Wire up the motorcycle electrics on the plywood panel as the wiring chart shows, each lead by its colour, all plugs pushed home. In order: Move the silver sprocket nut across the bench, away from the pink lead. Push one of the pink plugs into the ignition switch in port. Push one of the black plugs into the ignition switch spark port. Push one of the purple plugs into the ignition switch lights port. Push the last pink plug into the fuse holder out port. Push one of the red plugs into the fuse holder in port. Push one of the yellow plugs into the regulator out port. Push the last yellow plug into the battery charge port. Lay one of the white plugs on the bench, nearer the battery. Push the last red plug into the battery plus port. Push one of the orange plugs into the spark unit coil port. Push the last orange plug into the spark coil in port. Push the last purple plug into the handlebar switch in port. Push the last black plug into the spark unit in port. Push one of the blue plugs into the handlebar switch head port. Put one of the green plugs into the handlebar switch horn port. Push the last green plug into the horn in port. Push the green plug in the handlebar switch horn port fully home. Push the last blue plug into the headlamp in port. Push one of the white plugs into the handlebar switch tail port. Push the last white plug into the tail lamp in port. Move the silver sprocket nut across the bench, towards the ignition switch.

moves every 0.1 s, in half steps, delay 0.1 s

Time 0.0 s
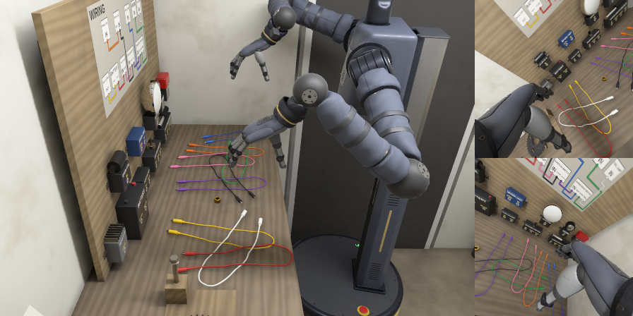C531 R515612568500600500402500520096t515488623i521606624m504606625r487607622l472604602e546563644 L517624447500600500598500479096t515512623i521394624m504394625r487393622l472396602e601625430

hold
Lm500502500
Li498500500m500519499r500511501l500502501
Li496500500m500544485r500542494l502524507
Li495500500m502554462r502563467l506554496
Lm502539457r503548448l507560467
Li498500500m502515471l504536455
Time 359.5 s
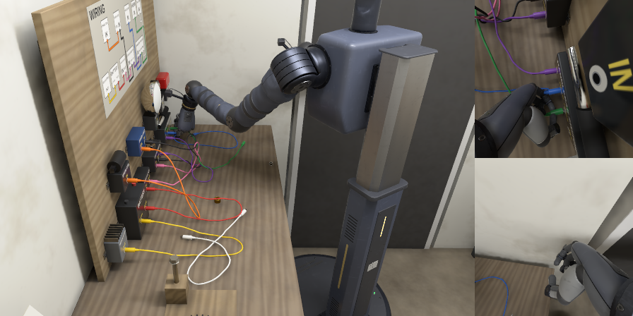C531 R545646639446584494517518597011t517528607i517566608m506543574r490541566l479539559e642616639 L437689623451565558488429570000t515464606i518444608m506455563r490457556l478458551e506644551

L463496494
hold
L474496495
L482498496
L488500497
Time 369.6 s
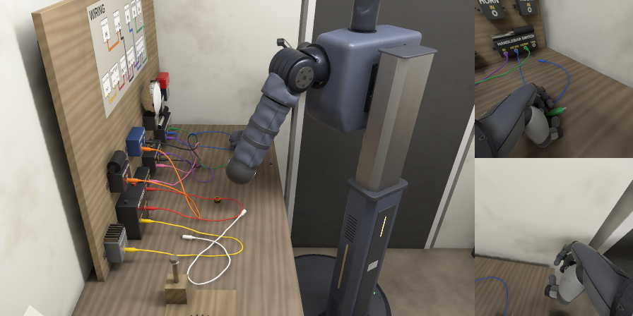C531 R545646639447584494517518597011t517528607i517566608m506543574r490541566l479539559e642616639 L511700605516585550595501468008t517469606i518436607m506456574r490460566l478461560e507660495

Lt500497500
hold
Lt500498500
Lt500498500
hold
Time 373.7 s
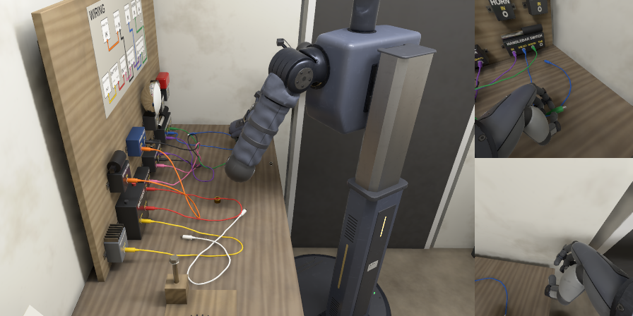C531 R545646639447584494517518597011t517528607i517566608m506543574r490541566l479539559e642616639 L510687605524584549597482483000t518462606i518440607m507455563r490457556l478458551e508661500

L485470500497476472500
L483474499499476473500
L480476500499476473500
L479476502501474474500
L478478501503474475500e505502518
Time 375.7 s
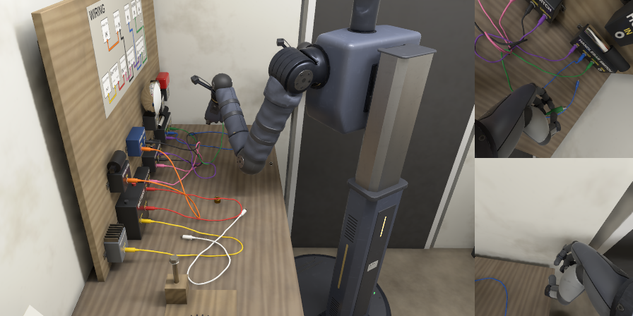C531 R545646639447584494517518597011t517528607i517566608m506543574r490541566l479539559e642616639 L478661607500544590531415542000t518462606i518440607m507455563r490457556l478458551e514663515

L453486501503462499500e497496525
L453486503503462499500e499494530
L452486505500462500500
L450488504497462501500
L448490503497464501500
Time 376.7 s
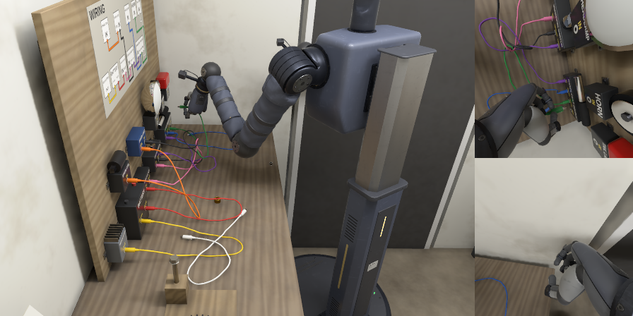C531 R545646639447584494517518597011t517528607i517566608m506543574r490541566l479539559e642616639 L450656608447544572500415553000t518462606i518440607m507455563r490457556l478458551e511657533

L472502498
L481502498
hold
hold
hold
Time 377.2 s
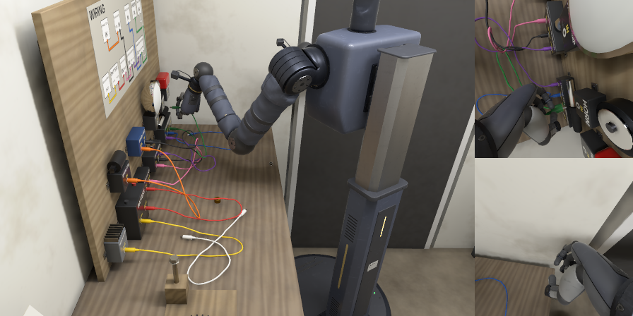C531 R545646639447584494517518597011t517528607i517566608m506543574r490541566l479539559e642616639 L444657607446544571500415553000t518462606i518440607m507455563r490457556l478458551e509656533

L500500500
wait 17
L492498503
L483498503
L479498504
L479498504
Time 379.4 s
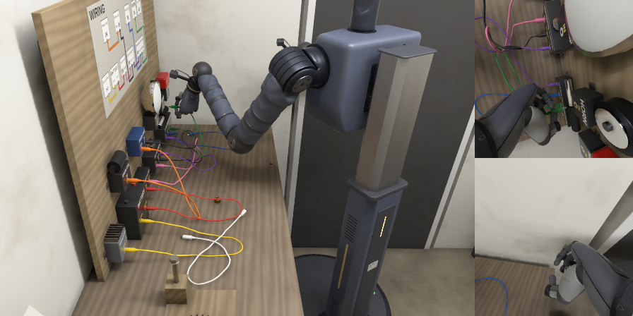C531 R545646639447584494517518597011t517528607i517566608m506543574r490541566l479539559e642616639 L442657608446544571500415553000t518462606i518440607m507455563r490457556l478458551e507655534

L484498502
L489500500
L491500500
L491500500
L494500499
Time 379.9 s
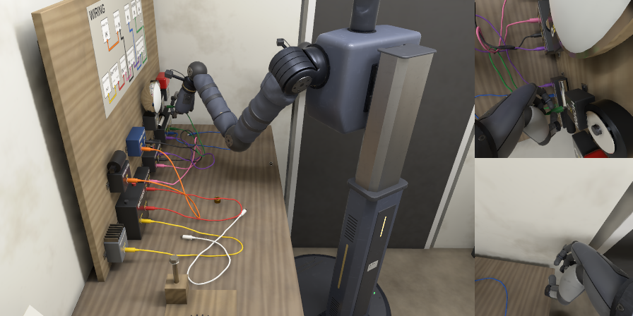C531 R545646639447584494517518597011t517528607i517566608m506543574r490541566l479539559e642616639 L438656609446544571500415553000t518462606i518440607m507455563r490457556l478458551e505654535

L494498499
hold
L495498498
hold
L495498498
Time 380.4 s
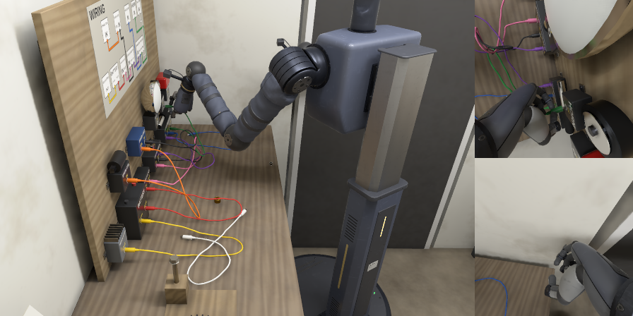C531 R545646639447584494517518597011t517528607i517566608m506543574r490541566l479539559e642616639 L437656608446545571500415553000t517461606i518440607m507455563r490457556l478458551e505654535

hold
hold
hold
hold
L497498497t503485490i503515491
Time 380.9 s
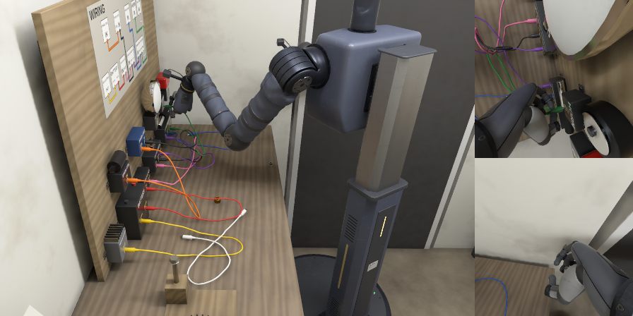C531 R545646639447584494517518597011t517528607i517566608m506543574r490541566l479539559e642616639 L437656608446545571500415553000t517461606i518440607m507455563r490457556l478458551e505654535

L495496496t503482488i504518489
L491496496
L486494496t503482488
L482496496i504519488e486494496
L479496497t504482488e485494495
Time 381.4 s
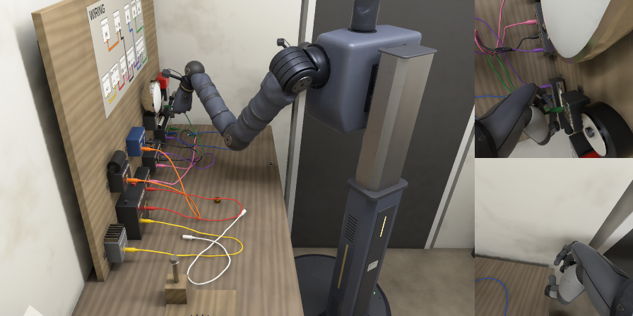C531 R545646639447584494517518597011t517528607i517566608m506543574r490541566l479539559e642616639 L436656608446545571500415553000t516461605i518440608m507455563r490457556l478458551e504653535

L475496497
L473496497
L471496496
L475496497
L476496496
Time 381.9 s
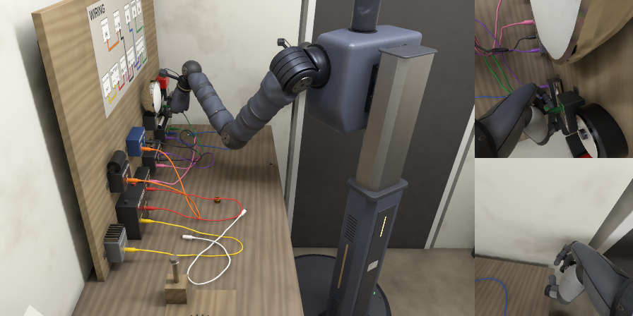C531 R545646639447584494517518597011t517528607i517566608m506543574r490541566l479539559e642616639 L434656608447545572500415553000t514460605i518439608m507455563r490457556l478458551e502652535

L480498495
L486498496
L495498496
L503500497
L508500497
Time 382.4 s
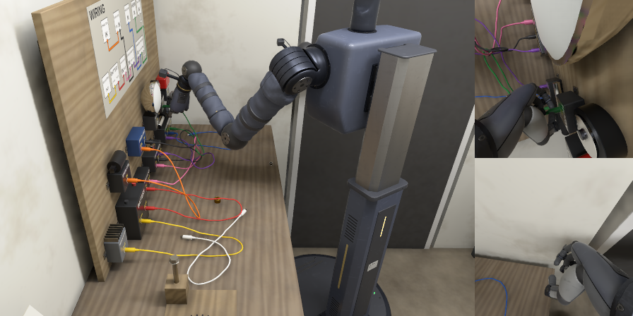C531 R544646639447584493517518597011t517528607i517566608m506543574r490541566l479539559e642616639 L434656608446544571500415553000t515461605i518440608m507455563r490458556l478458551e503653535

L510500498
L510498498
hold
L510498498t504481487
hold
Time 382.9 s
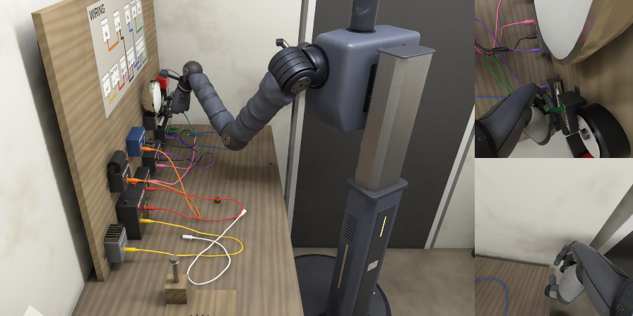C531 R544646639447584493517518597011t517528607i517566608m506543574r490541566l479539559e642616639 L434656608446544571500415553000t516461606i518440608m507455563r490458556l478458551e503653535

R504498500
hold
R503498499 L508498497i504520486
Li504520487
Lt503487492i502514491m500500503r500500502l501500501
Lt502499498i501504496m500501506r500502506l500501503
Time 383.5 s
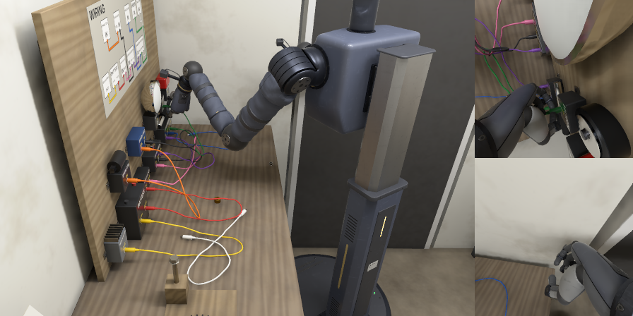C531 R544646639447584494517518597011t517528607i517566608m506543574r490541566l479539559e642616639 L434656608446544571500415553000t516461606i519440609m507455563r490458556l478458551e504653535

Lt501509501i498496499m500501510l501503506
Lt500511501i496495499m500501508r500501508l501502506
Lt500510501i498494500
Lt500504500i499497500r500500502l500500502
Li499500500r500500501l500500502
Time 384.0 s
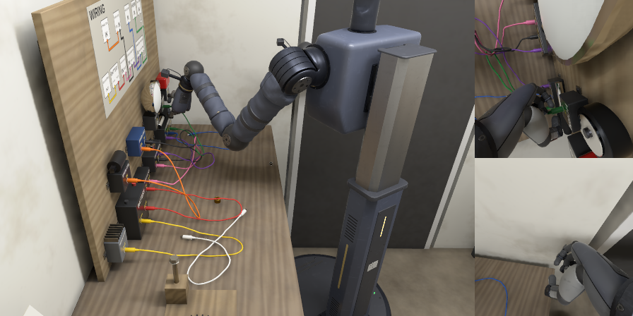C531 R545646639447584494517518597011t517528607i517566608m506543574r490541566l479539559e642616639 L435656608446544571500415553010t517471607i518435608m507457574r490460565l479461558e504653535

Lt500499500l500500501
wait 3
L503500499
L510494492
L520490485
L533486480500502500500
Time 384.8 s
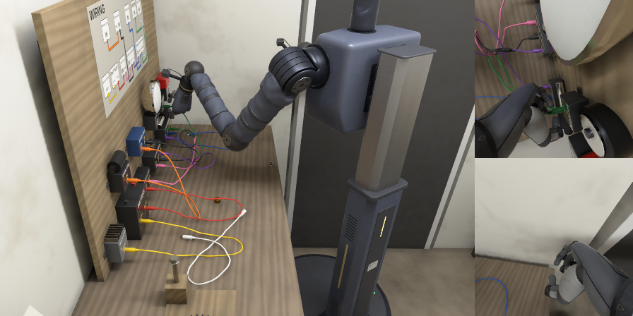C531 R544646639447584494517518597011t517528607i517566608m506543574r490541566l479539559e642616639 L437655606446544571500415553011t518471607i517435608m507457574r490460566l479461559e505654534

L544484480498506499500
L541484486493518501500e500506480
L533490491488528501500e486502476
L526492490488534501500e482500477
L523494488488536501500
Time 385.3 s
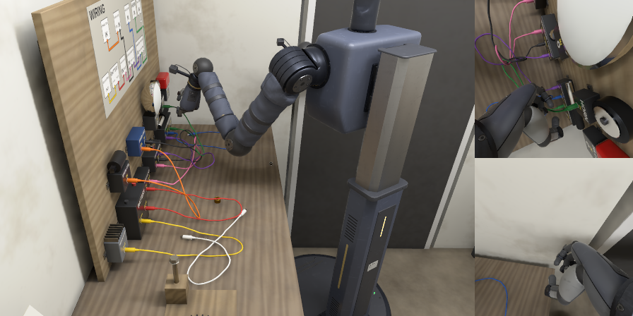C531 R545646639447584494517518597011t517528607i517566608m506543574r490541566l479539559e642616639 L447651603457548576509418557010t518471607i517435608m507457574r490460566l479461559e505656528

L521494487488534503500
L520494489488534503500
L518494488488536503500
L517496486489536506500
L515496485490534507500
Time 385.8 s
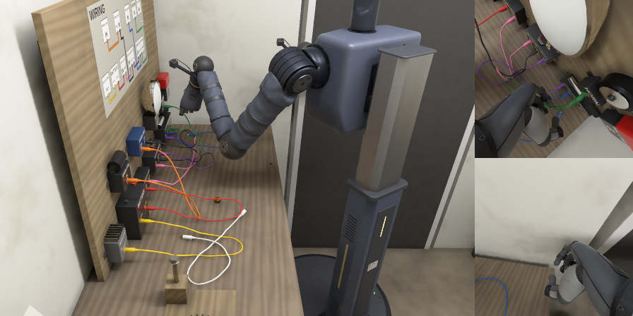C531 R545646639447584494517518597011t517528607i517566608m506543574r490541566l479539559e642616639 L454650599482557580532426559010t518471607i517435608m507457574r490460566l479461559e500655522

L514496484489534506500e476492470
L514496484490536507500
L514496484490536508500
L513496482491534509500
L513498482491534509500
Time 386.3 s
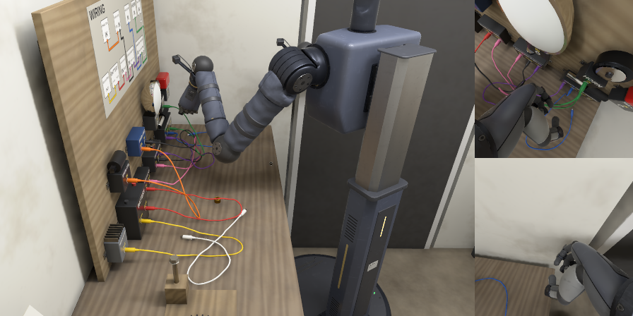C531 R544646639447584494517518597011t517528607i517566608m506543574r490541566l479539559e642616639 L459649595504564577556435551010t518471607i517435608m507457574r490460566l479461559e495653513

L511498481491534509500
L511498481493534510500
L511498481495534511500
L512498479495536511500
L510498478495536511500e482486457
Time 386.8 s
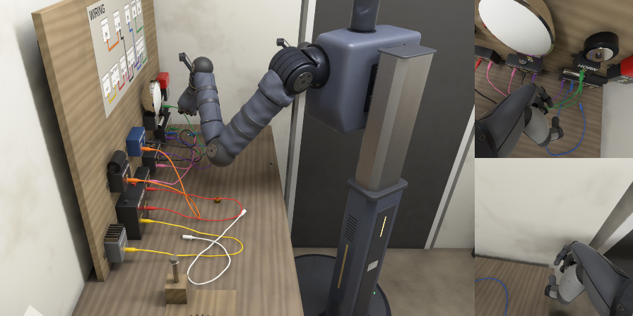C531 R545646639447584494517518597011t517528607i517566608m506543574r490541566l479539559e642616639 L463649589521570568576445534010t518471607i517435608m507457574r490460566l479461559e491651504

L510498478495534511500
L511500476497534512500
L509500475497534512500
L510500474499534513500
L510500474501534513500
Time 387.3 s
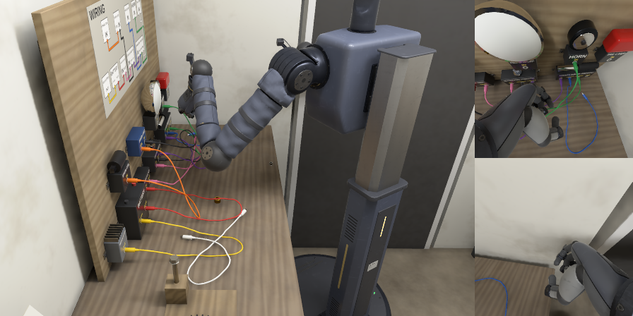C531 R545646639447584494517518597011t517528607i517566608m506543574r490541566l479539559e642616639 L466649583533576556589455508010t518471607i517435608m507457574r490460566l479461559e488648492

L510500472501534513500
L509500469501534513500
L508500468501534512500
L508500467501536512500
L510502463503536512500
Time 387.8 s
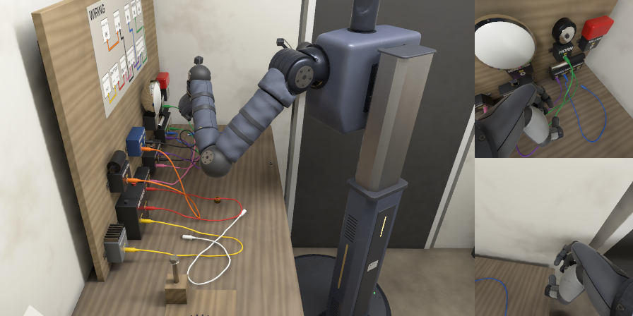C531 R545646639447584494517518597011t517528607i517566608m506543574r490541566l479539559e642616639 L469650574540580544592467478010t518471607i517435608m507457574r490460566l479461559e490645478

L509504460506534511500
L509502456506534511500
L508502453506534511500
L507504455505528509500
L507504459503524508500
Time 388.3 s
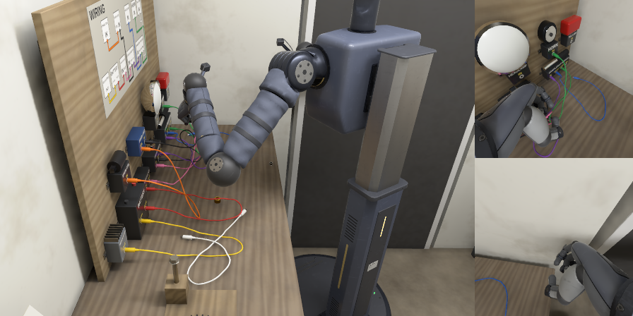C531 R545646639447584494517518597011t517528607i517566608m506543574r490541566l479539559e642616639 L472651562543583534582479448010t518471607i517435608m507457574r490460566l479461559e498643464

L506504468502518505500
L504504476503512503500
L501502487
hold
hold
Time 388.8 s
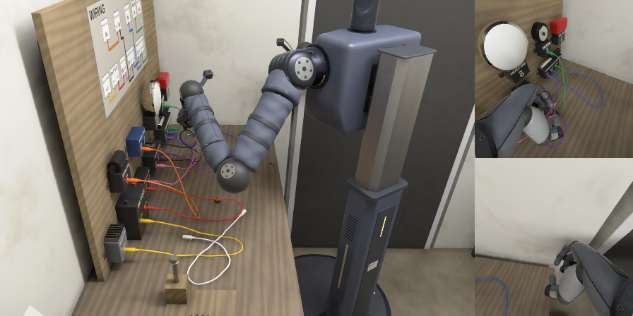C531 R545646639447584494517518597011t517528607i517566608m506543574r490541566l479539559e642616639 L473651555544584531576483438010t518471607i517435608m507457574r490460566l479461559e502643459

B499500500
B491500503
B476500507
B461500512
B453499514
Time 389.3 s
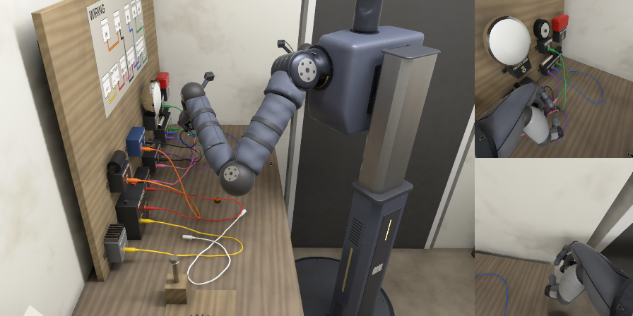C531 R547647631447585492515518597011t517528607i517566608m506543574r490541566l479539559e645616632 L476652546544584531577482439010t518471607i517435608m507457574r490460566l479461559e508643450

B454499515
B462500511
B476500506
B491500504
B500500507
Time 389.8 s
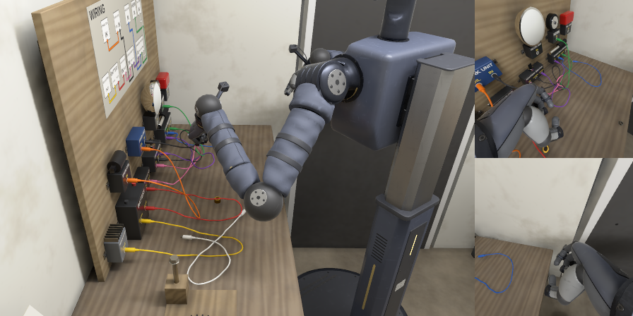C531 R553645613447584491511517598011t517528607i517566608m506543574r490541566l479539559e650616619 L485651525542584534580483442010t518471607i517435608m507457574r490460566l479461559e519643433

B501500513
B500500523
R501498494 B500500532
L502498495 B500500540
B500500546
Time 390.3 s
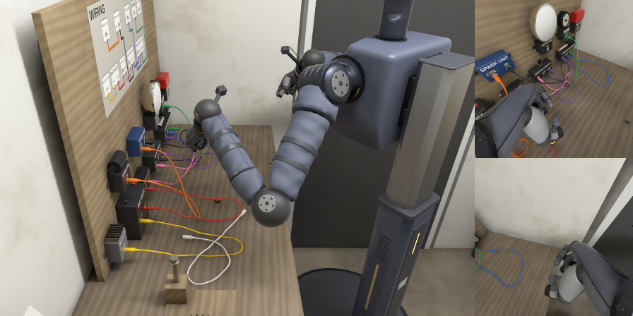C531 R541646607448584486502518598011t517528607i517566608m506543574r490541566l479539559e637616622 L483651513539584537585483450010t518471607i517435608m507457574r490460566l479461559e526643423

R497500501 B500500553
L500500500 B500500560
B500500566
L500500496 B500500570
B500500574
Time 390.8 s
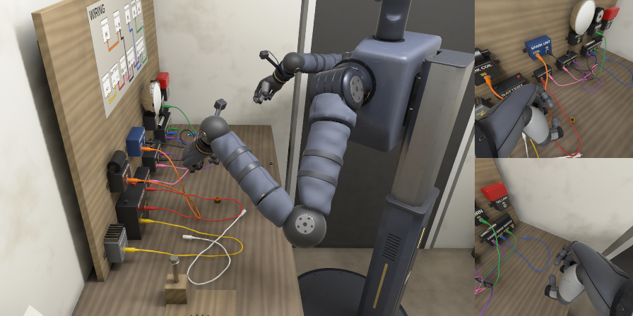C531 R517646587453584474479518596011t517528607i517566608m506543574r490541566l479539559e607616624 L482651482529584545594483471010t518471607i517435608m507457574r490460566l479461559e546643405

B500500577
R500500500 B500500579
B500500581
B500500582
B500500581
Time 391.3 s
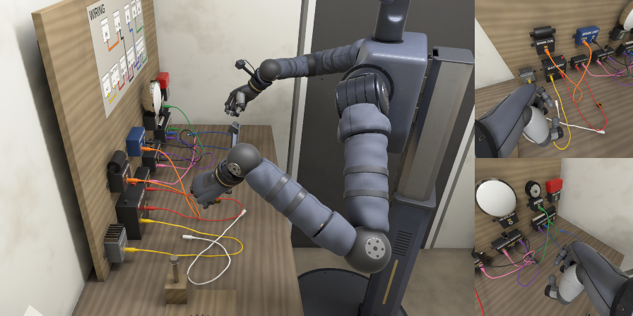C531 R494646553463584461451518585011t517528607i517566608m506543574r490541566l479539559e568616616 L493652443514584552599483501010t518471607i517435608m507457574r490460566l479461559e576643389

R500500500 B500500579
B500500577
B500500574
B500500569
B500500564
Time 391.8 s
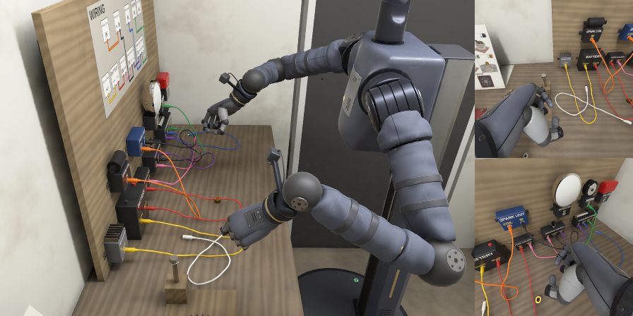C531 R483646520475584453430518569011t517528607i517566608m506543574r490541566l479539559e541616602 L511652413500584554595483527010t518471607i517435608m507457574r490460566l479461559e603643384

B500500559
R501500503 B500500553
B500500546
L499498502 B500500538
B500500530
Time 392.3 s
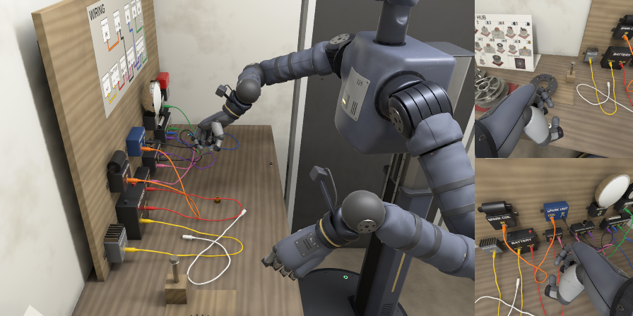C531 R481646492486584448417518552011t517528607i517566608m506543574r490541566l479539559e518616582 L531651393488584552587483547010t518471607i517435608m507457574r490460566l479461559e630643384

L499500502 B500500522
L499500502 B500500514
R500500504 L498500504
hold
hold
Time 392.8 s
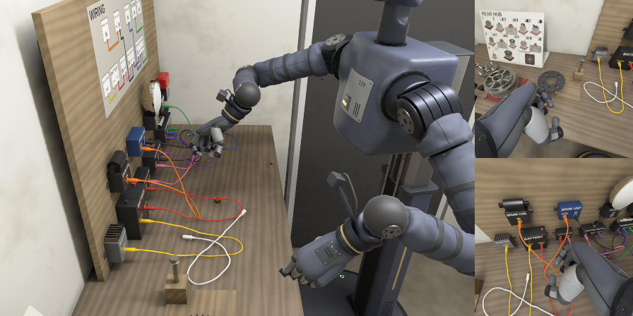C531 R481646486488584448414518548011t517528607i517566608m506543574r490541566l479539559e514616578 L536652390486584552584483551010t518471607i517435608m507457574r490460566l479461559e635643385

hold
hold
R500494520501506498500
R498488543499514497500
R495494575498522495500
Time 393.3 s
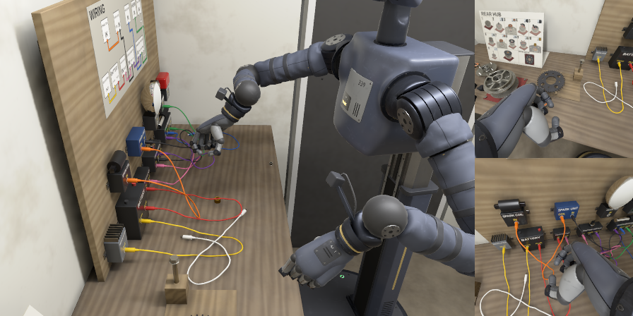C531 R481645490486584448417519553011t517528607i517566608m506543574r490541566l479539559e515616581 L536652390486584552584483551010t518471607i517435608m507457574r490460566l479461559e635643385

R493506598497528492500e534492566
R492514606496530494500e543488576
R492518606496528494500e550488575
R492520606496526494500e555486573
R490522605498526495500e557484569
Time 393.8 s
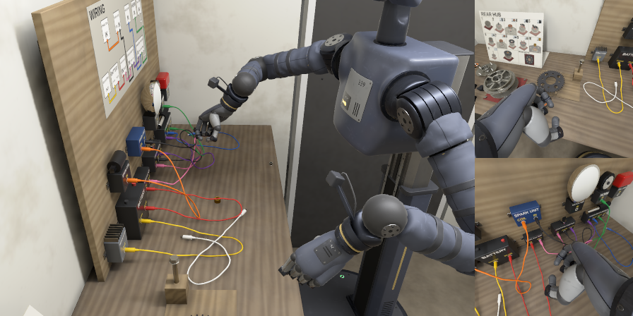C531 R478648519478584450435526572011t517528607i517566608m506543574r490541566l479539559e527613601 L536651390486584552584483551010t518471607i517435608m507457574r490460566l479461559e635643385

R490524605498524495500e557478563
R488524604495524496500e559472559
R488526604495524496500
R488526604497524497500
R488526604497522497500
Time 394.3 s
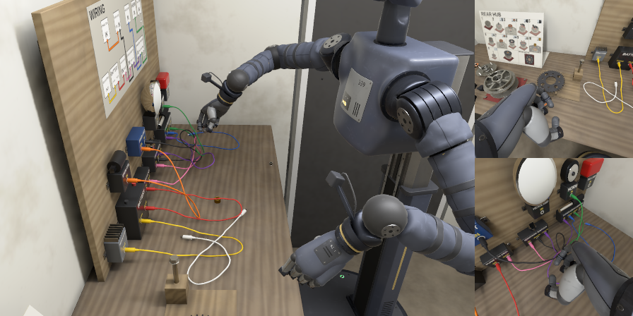C531 R474655548470583453455531584011t517528607i517566608m506543574r490541566l479539559e543606617 L536651390486584552584483551010t518471607i517435608m507457574r490460566l479461559e635643385

R486528604495522496500
R485528603495522496500
R485528603497522497500
R483530602497522497500
R481530601495522498500
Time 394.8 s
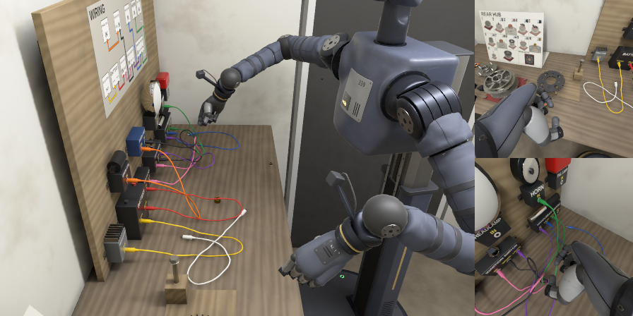C531 R469663577464582457474536590011t517528607i517566608m506543574r490541566l479539559e554599624 L536651390486584552584483551010t518471607i517435608m507457574r490460566l479461559e635643385

R481532601495522498500
R479532600496522498500
R477534599496520498500
R474536598496520498500
R468538595496520498500
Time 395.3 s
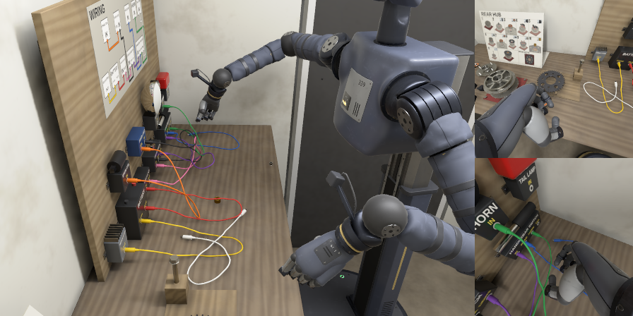C531 R462673604457581461493541591011t517528607i517566608m506543574r490541566l479539559e557598625 L536651390486584552584483551010t518471607i517435608m507457574r490460566l479461559e635643385

R464538589496516498500e479518488
R463536573498510499500
R461530553
R466526531
R474516515
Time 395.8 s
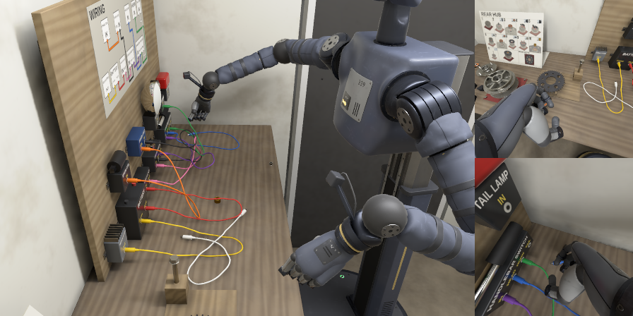C531 R452682622455581462501543590011t517528607i517566608m506543574r490541566l479539559e549605620 L536651390486584552584483551010t518471607i517435608m507457574r490460566l479461559e635643385

R485508504
hold
hold
hold
hold
R496502500
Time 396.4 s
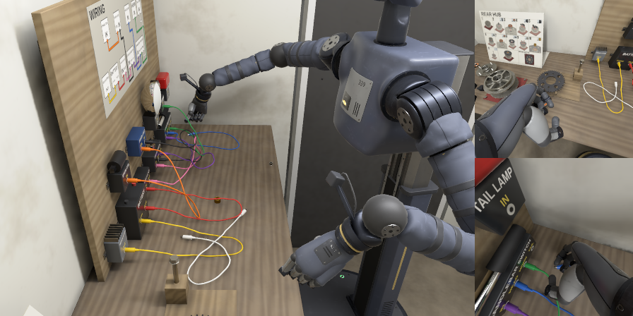C531 R450683623454581463501542591011t517528607i517566608m506543574r490541566l479539559e548606619 L536651390486584552584483551010t518471607i517435608m507457574r490460566l479461559e635643385

R487506499
R478512499
R471518496
R469520495
R472520494
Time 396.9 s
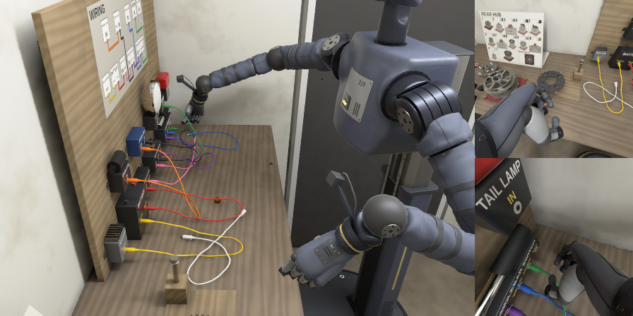C531 R445686622455581463501542591011t517528607i517566608m506543574r490541566l479539559e542611614 L536651390486584552584483551010t518471607i517435608m507457574r490460566l479461559e635643385

R480516495
R487512494
R493508497
R496506498
hold
